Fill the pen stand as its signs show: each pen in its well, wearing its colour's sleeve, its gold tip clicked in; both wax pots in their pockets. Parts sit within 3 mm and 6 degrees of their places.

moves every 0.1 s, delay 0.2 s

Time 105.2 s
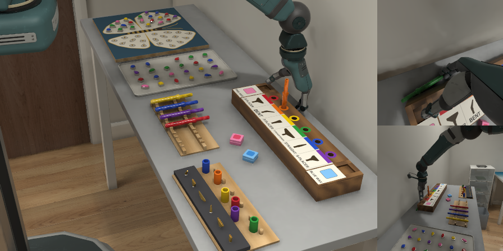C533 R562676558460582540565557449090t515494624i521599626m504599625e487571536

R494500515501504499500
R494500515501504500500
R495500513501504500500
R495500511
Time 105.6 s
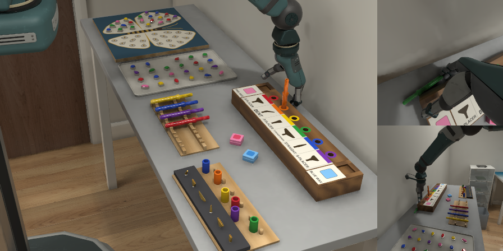C533 R559676565463582543563556446090t515494624i521599626m504599625e487567540

R497499510500502499500
R498500507500502500500
R499500502500501500500
hold
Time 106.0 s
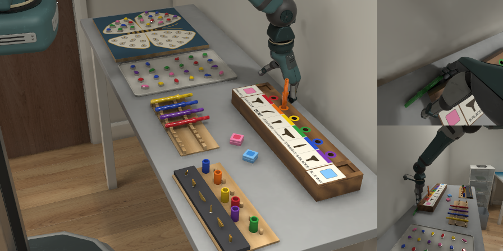C533 R558676569465582545561556444090t515494624i521599626m504599625e486565542

hold
R500500500
R500499500t500506500i500495500m500494500
R501494498t500512500i500489500m500488500
R502488496t500511500i500489500m500488500
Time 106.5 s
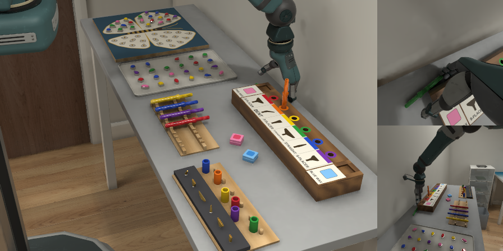C533 R558676570465582545561556444090t515494624i521599626m504599625e486565543

R501483499500495497500t500510500i500490500m500488500
R498483505500488494500t500511500i500489500m500488500
R496488511499480491500t500510500i500489500m500488500
R494496513499476490500t500510500i500489500m500488500
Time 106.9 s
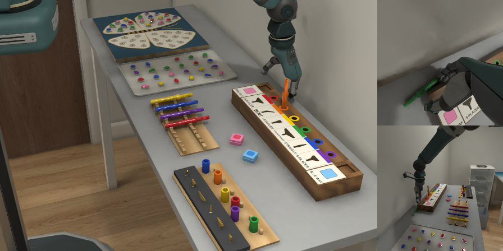C533 R558672569465583544563556445065t516507625i521587626m504586625e485561542

R494501514498474488500t500509500i500488500m500488500
R494502515497473488500t500510500i500492500m500494500
R493501515496473487500t500509500i500494500m500495500
R493501515496474487500t500502499i500496499m500497499
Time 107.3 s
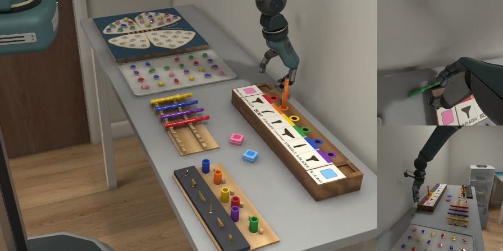C533 R556669573465588531584544469037t515519625i521572626m504570626e483553544

R492502515495475487500t500506498i500492498m500496499
R492502515494475487500t500503499i500498499m500499499
R492502515494475486500t500507499i500497500m500498500
R491502515493475486500t501511498i500495499m500497499
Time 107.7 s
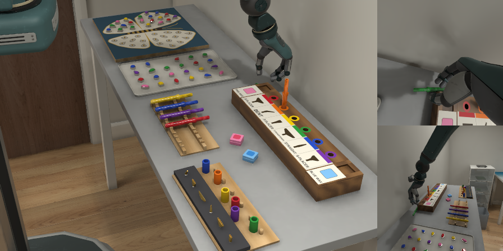C533 R553670578474595514596526502023t516527624i521564625m504565625e481549548

R491502514493476486500t501512497i499493498
R492502514493478486500t499495502i500504501m500503501
R494502511494483489500
R495501508496488492500m500503501
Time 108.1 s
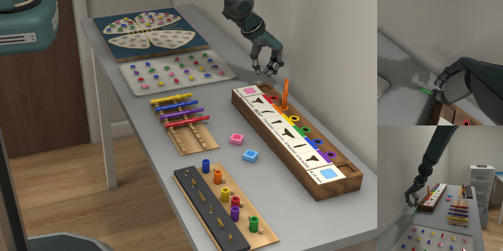C533 R551671584492600498593508534007t516538622i521558623m504562624e479546552

R497501504498494496500
hold
R500500500500500500500
R500500500
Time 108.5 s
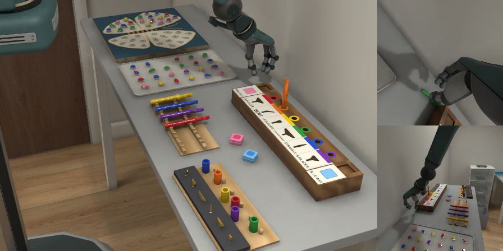C533 R549672587506599491586500551021t515529625i521565625m504565625e478546554

R500501500
R500509500
R500516500
R500520501
R500520500
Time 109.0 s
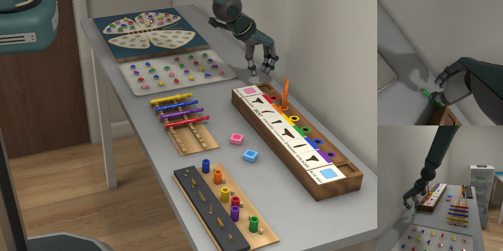C533 R549673587506599491586500551022t515529625i521565625m504565625e478547554

R500518499
R501515499
R501509499
hold
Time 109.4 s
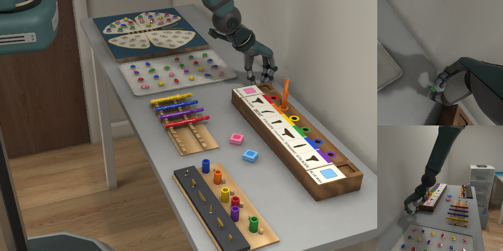C533 R549681587505599491586500551022t515529625i521565625m504565625e480554555

Rt500500499
hold
Rt500506500i500495500m500495500
Rt500504500
Rt500504500i500495500m500495500
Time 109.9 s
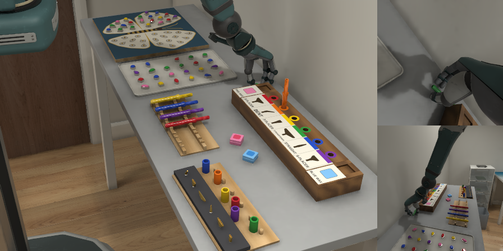C533 R549683587506599491586500551021t515529624i521565625m504565625e480556555

Rt500505500i500494500m500495500
Ri500494500m500495500
Rt500504500i500493500m500495500
Rt500500499i500493500m500499500
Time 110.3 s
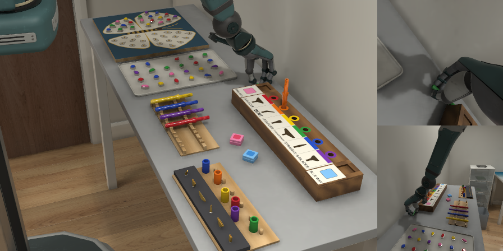C533 R550683587506599491586499551009t515535624i521559626m504558625e480556555

Rt501506498i500495498m500498499
Rt501513496i499492496m500497498
Rt502518494i499491495m501495497
hold
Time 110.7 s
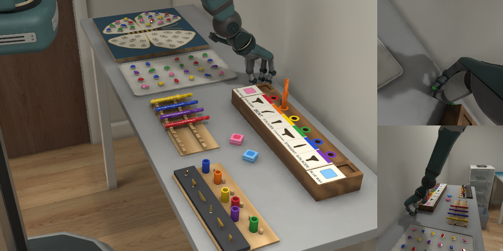C533 R550683587506599491586499551006t515535624i521555626m504556626e480556555

R499499499i499489496m500495498
R499496500m500494498
R500494500
R501494500
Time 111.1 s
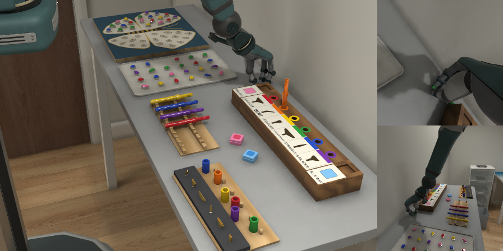C533 R549683586506599491586500551004t515537624i521556626m504556625e480556555

R501496500
R500498500
hold
hold
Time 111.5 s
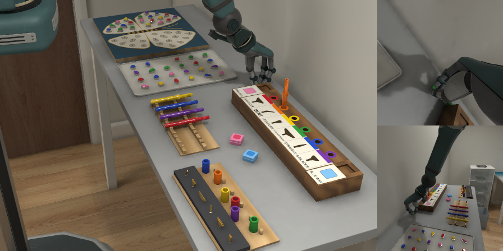C533 R549681587506599491586500551004t515537624i521556626m504556625e480554555

hold
R501491501
R502481501
R501470498501502500500
R500465493503505499500
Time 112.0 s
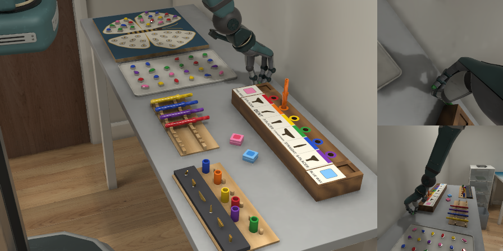C533 R550680587506599491586500551004t515537624i521556626m504556625e480553555

R501467481508512497500
R501475468513519496500
R500480461517523495500
R500482459519524494500
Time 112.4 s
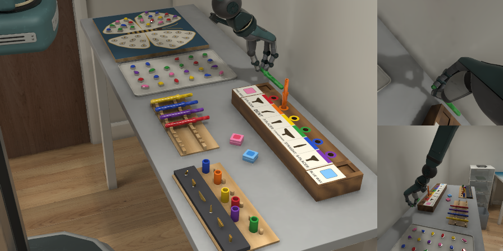C533 R550667584507600496590495544004t515537624i521556626m504556625e477542552

R500482459519524494500
R500483458519523494500
R501484459519522493500
R501486459520522492500
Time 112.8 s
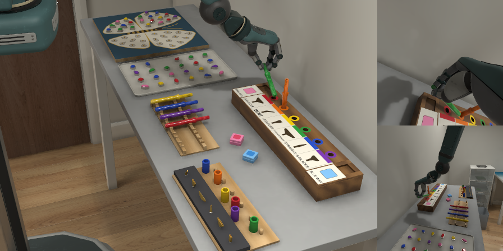C533 R551657567519596521598480503004t515537624i521556626m504556625e477533540

R502486459521521491500
R503486459521520491500
R504488460521519490500
R505489460522518489500
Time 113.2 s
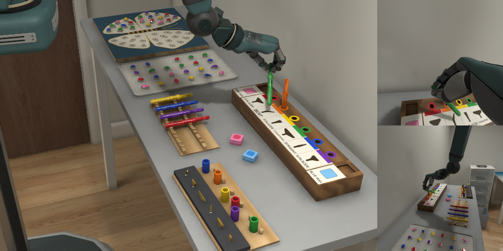C533 R552652553536586537592474471004t515537624i521556626m504556625e478532534

R507491460523518489500
R508492460523517488500
R511494461523515487500
R514496461524514486500
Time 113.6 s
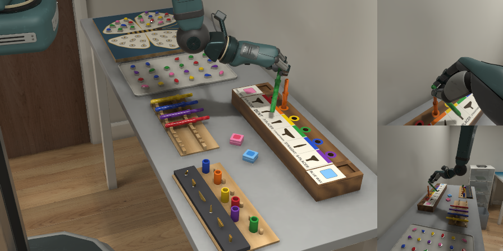C533 R555646537558565549577477440004t515537624i521556626m504555625e480536525

R517500463524512486500
R519502465522510486500
R518504472518508488500
R514504480513505492500
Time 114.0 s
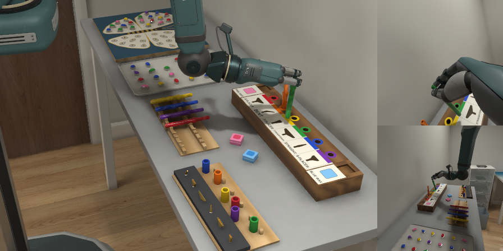C533 R562643522578534553559489420004t515537624i521556626m504556625e484545518

R507503489507502496500
hold
R500500498
R500500499500500500500
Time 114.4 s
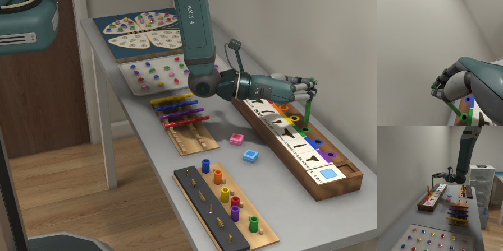C533 R568644514585513551552499414004t515537624i521556626m504556625e486555514

hold
R500505500499500500500
R499510500
R499513500
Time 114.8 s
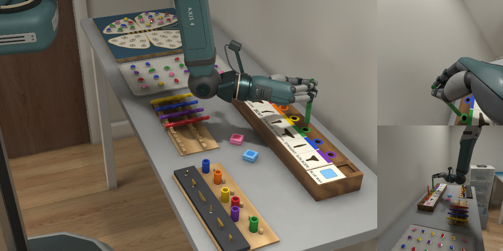C533 R568644513585513551551498414004t515537624i521556626m504556625e486556513

R500513500
R500515500
R500519500
R500520499
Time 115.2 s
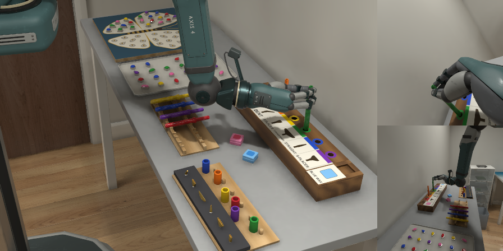C533 R568649513585513551552498414004t515537624i521556626m504556625e487559513

R500518499
R499511500
hold
hold
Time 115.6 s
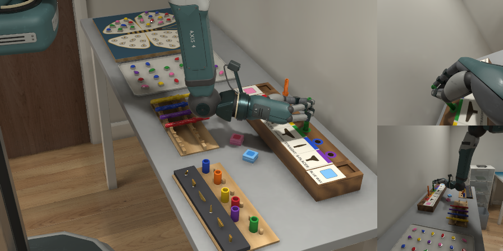C533 R568657513585513551551498414004t515537624i521556626m504556625e488567513

hold
Rt501508498i500495498m500497499
Rt499500500i500499500m500499500
Rt500498500i500502500m500502500
Rt500496500i500504500m500504500
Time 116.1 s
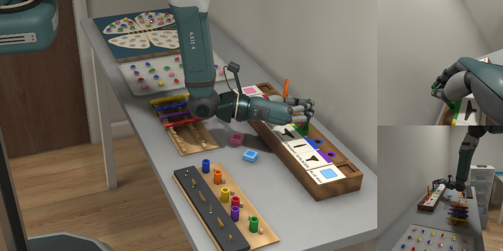C533 R568657513585513551552498414005t515536624i521556626m504556626e488568513

Rt500492500i500510500m500509500
Ri500509500m500508500
Rt500496500i500505500
hold
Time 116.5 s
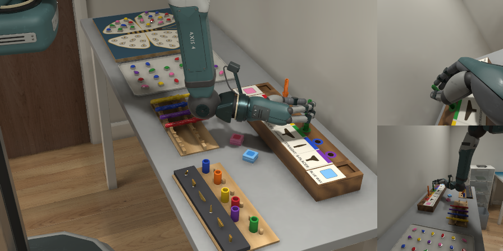C533 R568657513585513551552498414018t515530624i521563626m504562626e488568513

hold
hold
R500494500
R500484500
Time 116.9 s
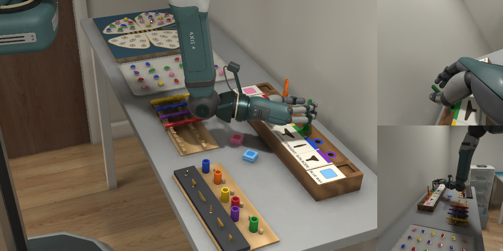C533 R568657513585513551552498414023t515528624i521566626m504565626e488568513

R492480500500500505500
R478484502500500515500
R465491504500499523500
R460498507500499527500
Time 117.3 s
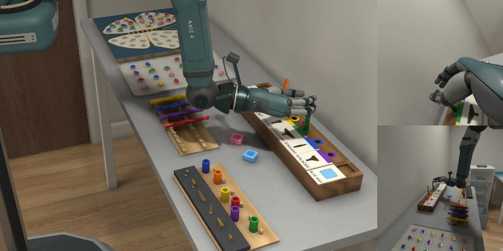C533 R564651513584521551551503414023t515528624i521566626m504565626e486556513

R460503510500498528500
R462507513500497529500
R463509514500496529500
R464510515500495529500
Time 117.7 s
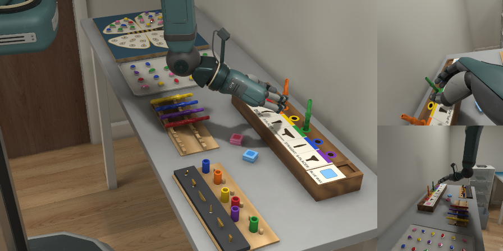C533 R547653517568551553549522415023t515528624i521566626m504565626e480536515

R465512517500494529500
R466513518500493529500
R467515519500493529500
R469516519500492529500
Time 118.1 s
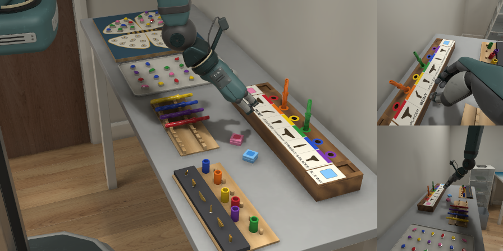C533 R533657522543571556543538418023t515528624i521566626m504565626e475527517

R470517520500492528500
R472517519500492527500
R476515517500493523500
R482512514500494517500
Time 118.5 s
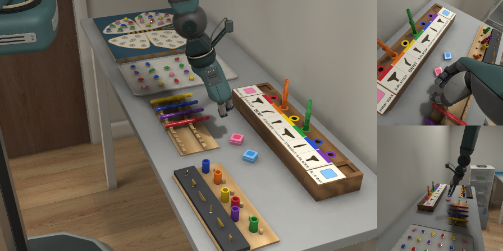C533 R518665530507581558533553422023t515528624i521566626m504565626e473524521

R490508509500496511500
hold
R499501500
hold
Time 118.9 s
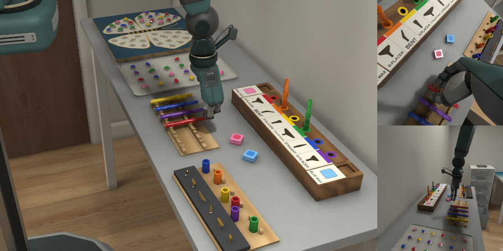C533 R511669534485580557526559424023t515528624i521566626m504565626e475527524

hold
Rt501503499i500497499m500499499
Rt501508498i500493498m500497499
Rt500503500i500497500m500499500
Rt500506499i500496499m500498500
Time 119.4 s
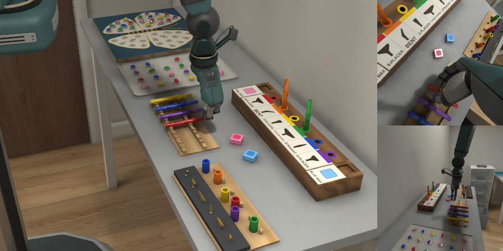C533 R511669534484580557526559424020t515529624i521564625m504565625e476528524

Rt501510497i500494498m500496499
Rt500499500i500499500m500499500
R500504500t500502500i500499500m500499500
R500511500t499493503i500505502m500501501
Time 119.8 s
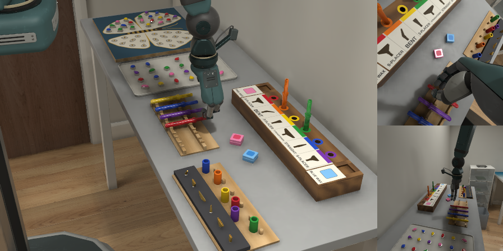C533 R511669534484580557526559424006t516538622i521557624m504561624e476528524

R500518501500499500500i500504501
R499521502t500496501
R498520504500498500500t500498500
R498516506
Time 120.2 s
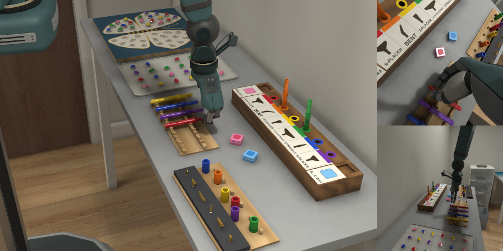C533 R511674535484580557527559424015t515532625i521561625m504562625e478531524

R498510506500499500500
R499504503
hold
hold
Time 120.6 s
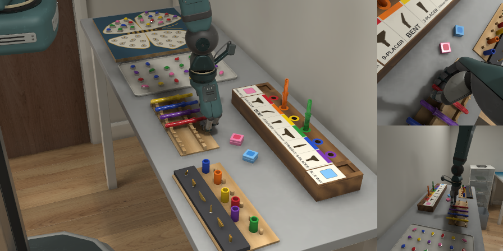C533 R510680537483580557528559425016t515531624i521562625m504562625e480537526

Rt500505500i500495500m500495500
hold
Rt500505500i500495500m500495500
Rt500505500i500495500m500499500
Rt500500499
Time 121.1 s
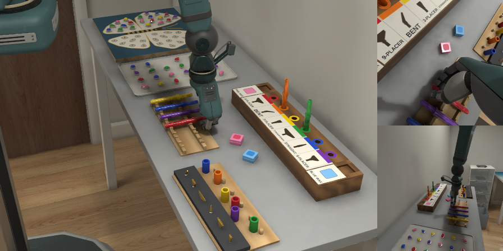C533 R510680537483580557528559425009t515535625i521558625m504558626e480537526

Rt501506498i500496498m500497498
Rt501512496i499493497m500494498
Rt502517494i499491496m500494497
R500493500
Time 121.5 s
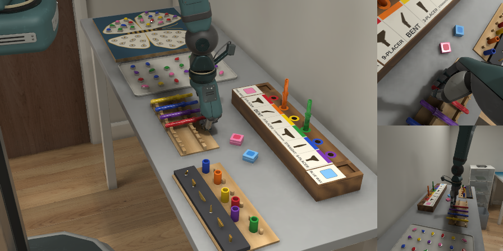C533 R510680537483580557528559425007t515535624i521556626m504558626e480537526

R500481500i499490496m500494497
R502470501500500494500
R506465502501502485500t501515495
R512467504502504477500
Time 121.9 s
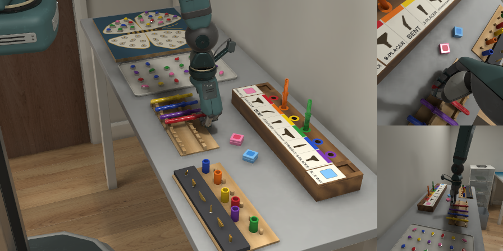C533 R510677537483580557528559425005t515537624i521556625m504557625e479534526

R518472507503505472500
R522476508504504470500
R525478509505504469500
R526480509506504469500
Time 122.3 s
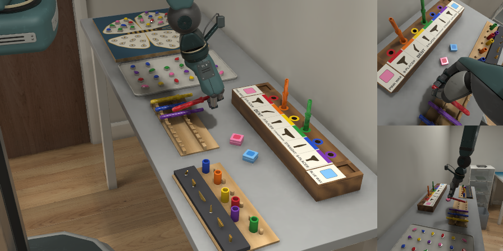C533 R516663538509580559541551424005t515537624i520556625m503557625e472523527

R527481509506503469500
R529483509507503469500
R529485510508503469500
R530487510509502470500
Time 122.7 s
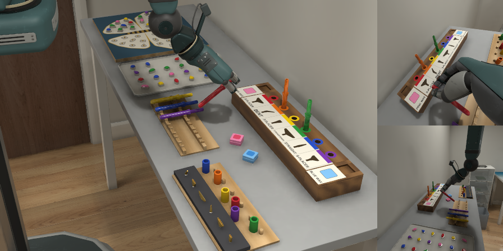C533 R528654542544563563556535425005t515537624i520556625m503557625e474525529

R531489510509501469500
R532492510509501470500
R533495510510500470500
R529498509509499474500
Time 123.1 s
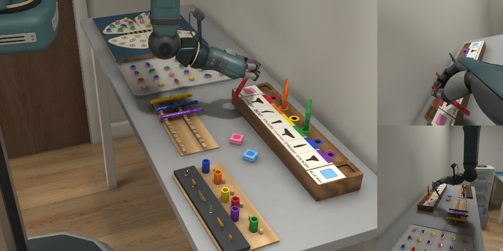C533 R541646546567531568566518427005t515537624i520556625m503557625e482540531

R522501507507499480500
R514501504504499488500
R506501501502500495500
hold
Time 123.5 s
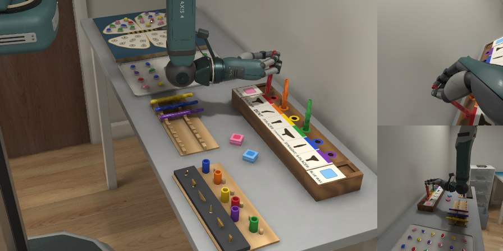C533 R553644551571495570570501429005t515537624i520556625m503557625e487562534

hold
hold
R501505500500500498500
R500511500501500497500
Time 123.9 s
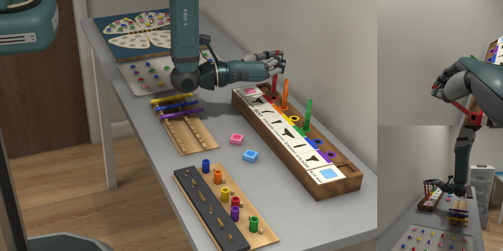C533 R554644551571493570570500429005t515537624i520556625m503557625e487563534

R499514500
R500513500500500499500
R500515500
R500518499
